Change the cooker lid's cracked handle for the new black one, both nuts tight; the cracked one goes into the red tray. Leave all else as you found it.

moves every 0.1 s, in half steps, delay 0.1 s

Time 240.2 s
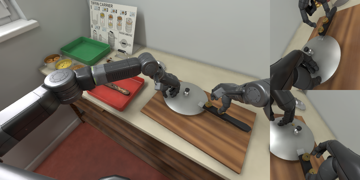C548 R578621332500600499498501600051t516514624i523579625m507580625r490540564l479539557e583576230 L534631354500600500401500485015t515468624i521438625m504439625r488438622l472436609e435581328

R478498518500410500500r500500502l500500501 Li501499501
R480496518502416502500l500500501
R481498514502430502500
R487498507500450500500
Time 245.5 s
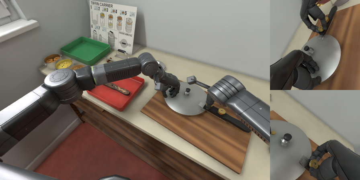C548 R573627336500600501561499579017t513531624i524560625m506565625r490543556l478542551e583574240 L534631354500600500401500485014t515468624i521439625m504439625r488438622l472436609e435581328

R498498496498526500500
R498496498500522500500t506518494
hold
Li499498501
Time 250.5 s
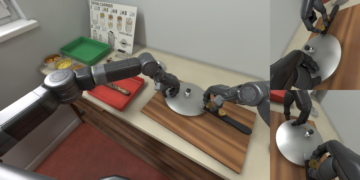C548 R574627334500600500484500599020t515529624i523564625m506565625r490540566l479539559e583576233 L534631354500600500401500485014t515468624i521439625m504439625r488438622l472436609e435581328

R498498498500520500500r500500497
R498496498500532500500i499489497r500500497l501501497
R498496498500538498500
R498496500500538498500i498490497r500500497
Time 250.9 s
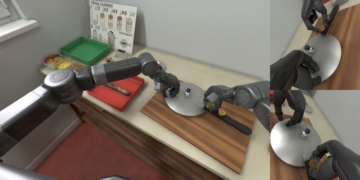C548 R573627334500600500500500600017t513530623i524562625m505563625r490540562l479539556e583576232 L534631354500600500401500485014t515468624i521439625m504439625r488438622l472436609e435581328

R500496500500524500500r500500497l500500498
R500498498500510500500
Rt507518495m500490496r500501497l500500498
hold
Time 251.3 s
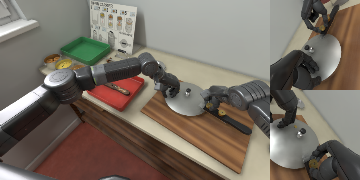C548 R573627334500600500514500599017t511530623i524561625m506563625r491540559l479540553e583576233 L534631354500600500401500485014t515468624i521439626m504439625r488438622l472436609e435581328

hold
R500496500500516500500t508518495r499501499l500501499
R500496500500528500500
R500496498502522500500
Rt509518494r500502499l500501499 Li501498500
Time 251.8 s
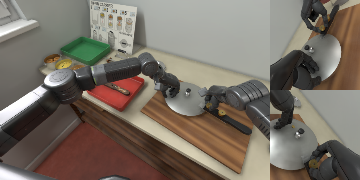C548 R573627334500600500523500597017t512530624i524561625m506563625r490542557l479540552e583576233 L534631354500600500401500485014t515468624i521439626m504439625r488438622l472436609e435581328

hold
hold
R500498498498506498500e501494506 L496504498i500498501
R500498498498512498500e501490506 L496506498
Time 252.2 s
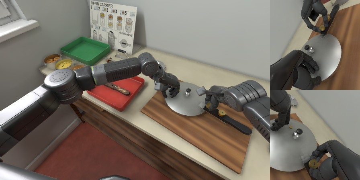C548 R573627334500600501527499596017t512530624i524561625m506563625r490543556l478541551e583576233 L534631354500600500401500485014t515468624i522438625m504439625r488438622l472436609e435581328

R500496498500522500500t510518494
R500496498500530500500 L496508498
R500498500500524500500
hold
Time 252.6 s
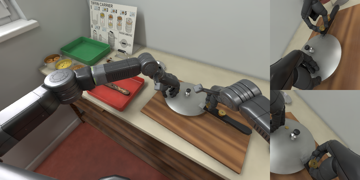C548 R573627334500600500539500592017t512530624i524561625m506564625r490543556l478541551e583574234 L534631354501600500401501485014t515468624i521439625m504439625r488438622l472436609e435582328

hold
Rt511519494
hold
R500496498500510500500 Li500497501
R500498498500524500500
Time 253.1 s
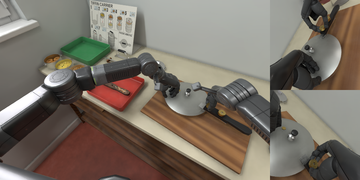C548 R573627334500600500543500590017t513530624i524561625m506564625r490543556l478541551e583574235 L534631354501600500401501485014t515468624i521439625m504439625r488438622l472436609e435582328

R500498498500526500500
R502498498500516498500
R502496498
Rt503517494 Li499497501
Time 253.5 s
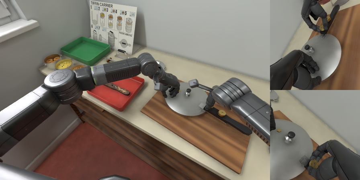C548 R573627335500600501554499584016t519531624i524559625m506564625r490543556l478541551e583574237 L534631354501600500401501485014t515468624i521439625m504439625r488438622l472436609e435582328

R502496498498502500500
Rt499516495i498493497m500487495
Rt496513496i499494498m500489496 L496506498i500497501
Rt497510497i499495499m500491497 L496504498t500503500i500494501m500497500r500497500l500497500
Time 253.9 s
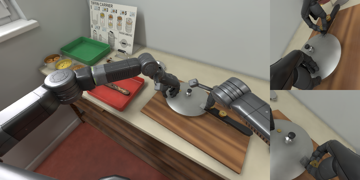C548 R574627334500600500555500583012t522533623i523558624m506563625r490543556l478541551e583574238 L534631354501600500401501485014t515468624i520439625m504439625r488438622l472436609e435582328

R500496496500496500500t499504499i500499500m500497499 L496496498t500508500i500487500m500492500r500492500l500492500
R500498496500492500500t501500500i500501500m500501500 L496486498t500512500i500480500m500488500r500489500l500489500
R498496496500490500500t501499500i500502500m500502500 L496476498t500510500i501480499m500490500r500490500l500490500
R498494498500490500500t500499500i500502500m499502500 L496466498i501492500
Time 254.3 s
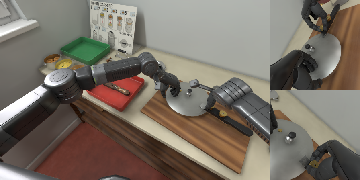C548 R574627334500600500552500585015t523532624i524559625m506564625r490543556l478541551e583574237 L534630354500600500401500485035t515477624i520424626m504429625r488429622l472427609e435581328

R496482498t499498500i500502500m499502500 L496444498i500503500
R498466498t498494500i500508500m500505500r500499501l500499501 L493424495i500507500
R497436492t495486500i500514500m500511500r500499502l501497503 L482410484
R498416480t494482501i500519501m501515500r500498506l501498505 L469410473e467446513
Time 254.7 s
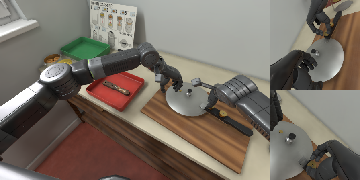C548 R574622334500600500549500587024t522528624i524565625m506568625r490543556l478541551e583574236 L533618353500600500401500485041t515481624i521424625m504426625r488425622l472423609e434576329

R502408456t495484501i500516501m500514500r500499504 L454416462
R505416433t497491500i500510500r500497504 L445428455
R508426421t498496500m500504500r500499505l500500502 L445436451e443454516
R508436421l500499502 L449444455e449452509
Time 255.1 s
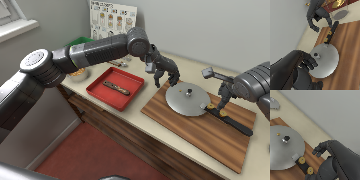C548 R575605324500600501550499587058t516510624i524583626m506584625r490540562l479539556e583573229 L524602346500600500401500485040t515481624i521425625m504426625r488425622l472423609e424566333

R506452437i500501500l500500502 L460458466
R502470460l500500502 L474474479
R500486482r500500501 L487488489
R499492494
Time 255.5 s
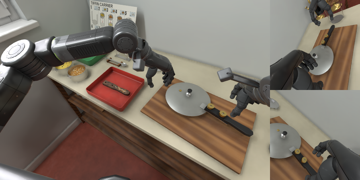C548 R576597313500600501549499587060t515509625i524584625m506584625r490540566l478539558e582576220 L517595340500600500401500485040t515481624i521425625m504426625r488425622l472423609e416558334

hold
hold
hold
hold
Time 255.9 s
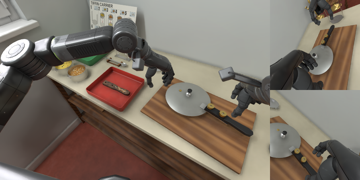C548 R576596313500600500549500587060t515509625i524584625m506584625r490540566l478539559e582576220 L517595340500600500401500485040t515481624i521425625m504426625r488425622l472423609e415558334

hold
hold
hold
R498498498
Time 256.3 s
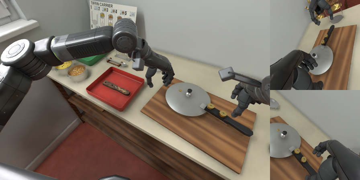C548 R576596313500600500549500587060t515509625i524584625m506584625r490540566l478539559e582576220 L517595340500600500401500485040t515481624i521425625m504426625r488425622l472423609e416558334

hold
hold
hold
hold
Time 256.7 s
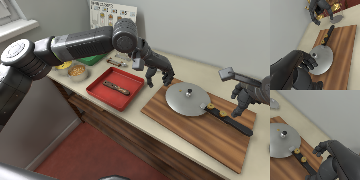C548 R576597313500600500549500587060t515509625i524584625m506584625r490540566l478539559e582576220 L517595340500600500401500485040t515481624i521425625m504426625r488425622l472423609e416558334

done
